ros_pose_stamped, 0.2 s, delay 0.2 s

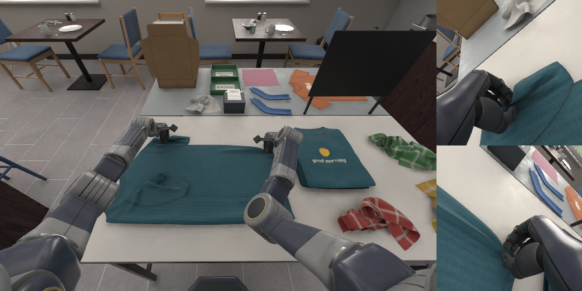R 670 -231 814, 2 0 -100, 100 0 2, 7, tips 16 40 121, 21 60 124, 4 63 124, -13 61 122, -28 63 110. L 733 260 814, 2 0 -100, -100 0 -2, 10, tips 16 -41 120, 21 -63 124, 4 -68 124, -12 -67 122, -28 -69 109. Base. Head 0 48. Camera 113 1 1469, 67 0 -74, 0 -100 0
right_pose: {position: {x: 0.6704, y: -0.2311, z: 0.8144}, orientation: {x: 0.707, y: 0.708, z: 0.005, w: 0.006}}
right_gripper: {position: 0.0066}
right_thumb: {thumb_x: 0.0161, thumb_y: 0.0398, thumb_z: 0.1212}
right_index: {index_x: 0.0208, index_y: 0.0599, index_z: 0.1240}
right_middle: {middle_x: 0.0038, middle_y: 0.0629, middle_z: 0.1243}
right_ring: {ring_x: -0.0125, ring_y: 0.0608, ring_z: 0.1217}
right_little: {little_x: -0.0278, little_y: 0.0628, little_z: 0.1095}
left_pose: {position: {x: 0.7327, y: 0.2598, z: 0.8144}, orientation: {x: -0.708, y: 0.706, z: -0.009, w: 0.007}}
left_gripper: {position: 0.0098}
left_thumb: {thumb_x: 0.0164, thumb_y: -0.0407, thumb_z: 0.1201}
left_index: {index_x: 0.0209, index_y: -0.0631, index_z: 0.1236}
left_middle: {middle_x: 0.0041, middle_y: -0.0679, middle_z: 0.1238}
left_ring: {ring_x: -0.0124, ring_y: -0.0671, ring_z: 0.1218}
left_little: {little_x: -0.0281, little_y: -0.0687, little_z: 0.1092}
base: {forward: 0.0000, left: 0.0000, turn_left: 0.000}
head: {pan: -0.001, tilt: 0.836}

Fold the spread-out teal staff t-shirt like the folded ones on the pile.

right_pose: {position: {x: 0.6660, y: -0.2306, z: 0.8129}, orientation: {x: 0.706, y: 0.708, z: 0.004, w: 0.005}}
right_gripper: {position: 0.0000}
right_thumb: {thumb_x: 0.0170, thumb_y: 0.0467, thumb_z: 0.1191}
right_index: {index_x: 0.0209, index_y: 0.0544, index_z: 0.1225}
right_middle: {middle_x: 0.0038, middle_y: 0.0589, middle_z: 0.1235}
right_ring: {ring_x: -0.0125, ring_y: 0.0573, ring_z: 0.1217}
right_little: {little_x: -0.0277, little_y: 0.0594, little_z: 0.1095}
left_pose: {position: {x: 0.7263, y: 0.2603, z: 0.8130}, orientation: {x: -0.708, y: 0.706, z: -0.008, w: 0.007}}
left_gripper: {position: 0.0015}
left_thumb: {thumb_x: 0.0165, thumb_y: -0.0444, thumb_z: 0.1192}
left_index: {index_x: 0.0209, index_y: -0.0588, index_z: 0.1226}
left_middle: {middle_x: 0.0042, middle_y: -0.0634, middle_z: 0.1238}
left_ring: {ring_x: -0.0124, ring_y: -0.0632, ring_z: 0.1218}
left_little: {little_x: -0.0277, little_y: -0.0640, little_z: 0.1092}
base: {forward: -0.0001, left: -0.0001, turn_left: 0.000}
